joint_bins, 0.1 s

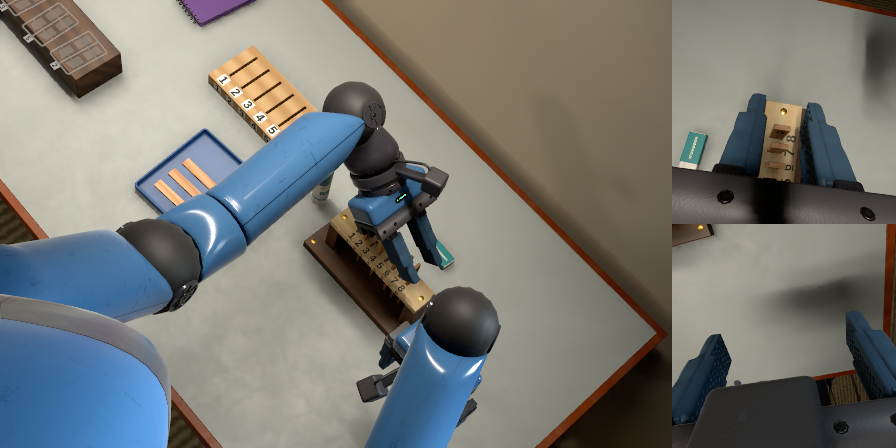R joints -27 24 86 0 -110 27, 519 7 939, 0 0 -100, 0 -100 0, 94. L joints 8 35 54 45 -93 85, 635 135 925, 3 -71 -71, -100 -5 0, 30. Torso joints 744. Camera 89 -141 2132, 36 28 -89, 77 -62 12

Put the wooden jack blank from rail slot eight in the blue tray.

128 128 128 128 128 128 255 128 127 129 128 128 128 0 128
